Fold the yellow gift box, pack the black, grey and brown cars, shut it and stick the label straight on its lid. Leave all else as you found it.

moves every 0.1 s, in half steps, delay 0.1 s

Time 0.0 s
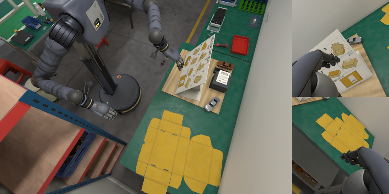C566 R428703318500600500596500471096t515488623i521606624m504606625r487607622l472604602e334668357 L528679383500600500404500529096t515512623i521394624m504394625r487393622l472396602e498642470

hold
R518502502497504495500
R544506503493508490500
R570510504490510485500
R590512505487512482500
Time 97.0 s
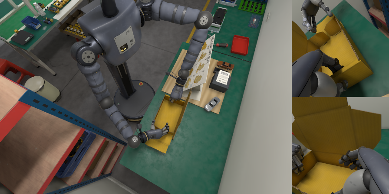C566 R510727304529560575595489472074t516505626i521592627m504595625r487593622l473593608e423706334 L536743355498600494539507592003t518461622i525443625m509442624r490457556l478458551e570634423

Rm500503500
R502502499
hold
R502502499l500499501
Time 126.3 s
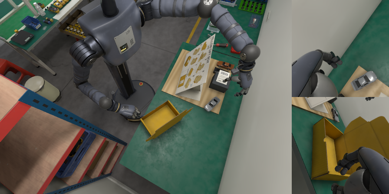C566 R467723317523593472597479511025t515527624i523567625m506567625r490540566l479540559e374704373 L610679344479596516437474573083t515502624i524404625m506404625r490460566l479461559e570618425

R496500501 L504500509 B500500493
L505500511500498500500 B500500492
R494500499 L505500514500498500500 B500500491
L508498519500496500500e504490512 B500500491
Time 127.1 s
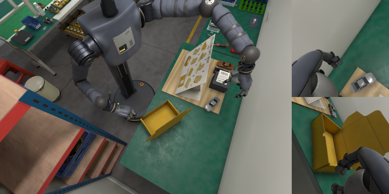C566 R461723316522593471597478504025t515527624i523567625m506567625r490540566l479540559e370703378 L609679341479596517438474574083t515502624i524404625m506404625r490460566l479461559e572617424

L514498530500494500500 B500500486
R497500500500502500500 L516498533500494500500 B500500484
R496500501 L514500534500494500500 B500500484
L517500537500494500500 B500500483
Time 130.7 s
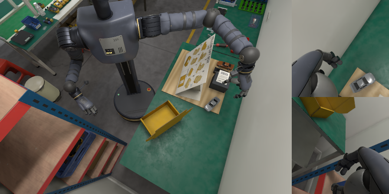C566 R394723325501593464582478447025t515527624i523567625m506567625r490540566l479540559e356703427 L608679341479596517438474574083t515502624i524404625m506404625r490460566l479461559e581635428

R502500499 L521500546501492502500e491532529 B500500482
R502500499 L521500546501492502500 B500500482
R502500499 L520500545500492500500 B500500483
R502500499 L517500542500494500500 B500500484
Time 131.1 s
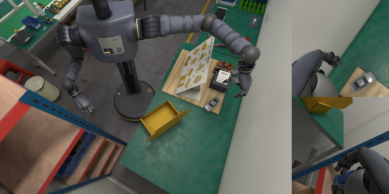C566 R389723327499593464579478443025t515527624i523567625m506567625r490540566l479540559e357702432 L609679342479596516438474574083t515502624i524404625m506404625r490460566l479461559e579642427

R503500498500498500500 L519500540502494499500 B500500485
L519500540502494499500 B500500485
R502500499 L517500537500494500500 B500500487
R503498500 L514500534500494500500e491522519 B500500488
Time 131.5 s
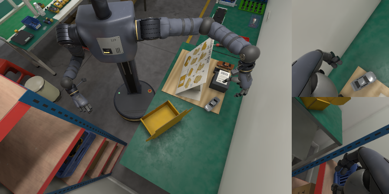C566 R385723329498593464576478439025t515527624i523567625m506567625r490540566l479540559e357703435 L609680343479596517437474573083t515502624i524404625m506404625r490460566l479461559e578646426

R504498499 L514500534500494500500 B500500489
R503500498 L514500530500496500500 B500500489
R502500499500498500500 L513500528500496500500 B500500490
R502500499 L510500525500496500500 B500500492
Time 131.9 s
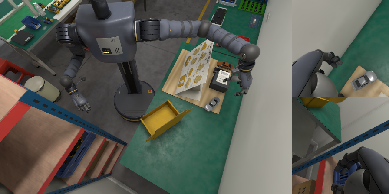C566 R382723331496593464574478437025t515527624i523567625m506567625r490540566l479540559e358703438 L610680344479596516437474573083t515502624i524404625m506404625r490460566l479461559e576650425

R503500498 L509500523502496499500 B500500493
R503500498 L510498520502496499500 B500500494
R503500498500498500500 L508500519500496500500 B500500495
R503500498 L506500515 B500500496
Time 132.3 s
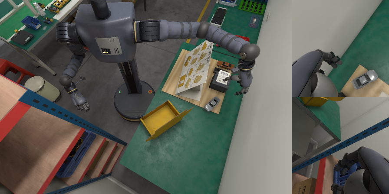C566 R381723332496593464573478435025t515527624i523567625m506567625r490540566l479540559e358703439 L611679345479596516436474572083t515502624i524404625m506404625r490460566l479461559e575651425

R503500498 L504500512500498500500
L504500509e499508498 B500500498
R502500499 L504500509
R503500498500498500500 L502500506
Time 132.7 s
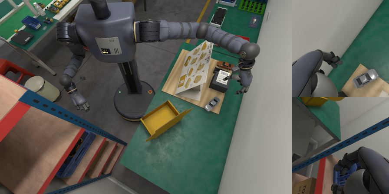C566 R381723332496593464573478435025t515527624i523567625m506567625r490540566l479540559e358704439 L611680347479596516436474572083t515502624i524404625m506404625r490460566l479461559e574653425

R503500498 L501500504500498500500
hold
R500500500 L501500502
hold
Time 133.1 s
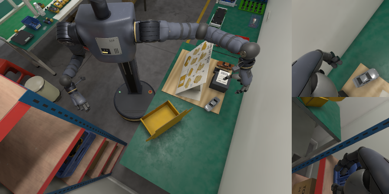C566 R381723332496593464574478436025t515527624i523567625m506567625r490540566l479540559e358704438 L611680348479596516435474571083t515502624i524404625m506404625r490460566l479461559e574654426

hold
L502518486506498498500
L506540471513498498500
L509564464517498500500
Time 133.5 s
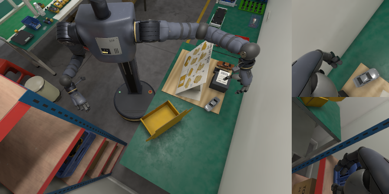C566 R381723332496593464574478436025t515527624i523567625m506567625r490540566l479540559e358704438 L612681347479596517434473570083t515502624i524404625m506404625r490460566l479461559e574653425

L510582466519498499500
L506592478517500500500e512476462
L502596489514502502500e508478470
L494596499501502502500e506474488
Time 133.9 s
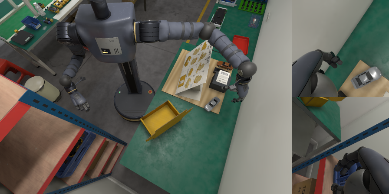C566 R381723332496593464574478436025t515527624i523567625m506567625r490540566l479540559e358704438 L614698341479593531434463566083t515502624i524404625m506404625r490460566l479461559e578646416

L489596505490502500500e501478509
L482594513481502501500e497486524
L480588517476502500500e497488527
L485576520477502499500e498484521
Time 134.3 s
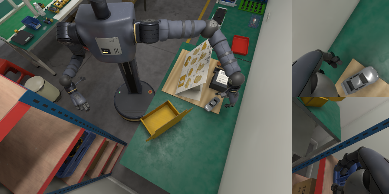C566 R381723332496593464574478436025t515527624i523567625m506567625r490540566l479540559e358704438 L612720341478594527436465568083t515502624i524404625m506404625r490460566l479461559e578641416

L490560517484504499500e501482504
L494534509492502499500e502490496
hold
hold
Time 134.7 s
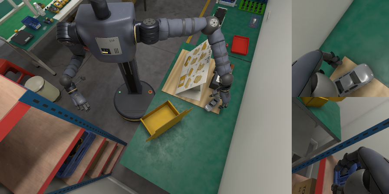C566 R381723332496593464574478436025t515527624i523567625m506567625r490540566l479540559e358704438 L609733344479596517437474573083t515502624i524404625m506404625r490460566l479461559e578638417

hold
L500522500500502500500t500496500i500505500m500504500
L502544499500504500500t500495500i500506500m500505500e507488455
L503550498500504500500t500495500i500506500e506486447
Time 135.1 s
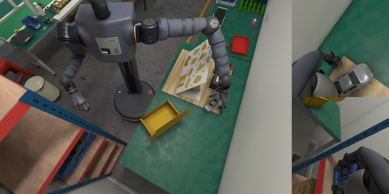C566 R381723332496593464574478436025t515527624i523567625m506567625r490540566l479540559e358704438 L609735344479596516437474574082t515501624i524405625m506404626r490460566l479461559e579638416

L502548499t500496500i500506500m500505500e504492448
L500536500t500496500i500506500m500505500
L500526503t500496500i500506500m500505500
Lt500496500i500506500m500505500
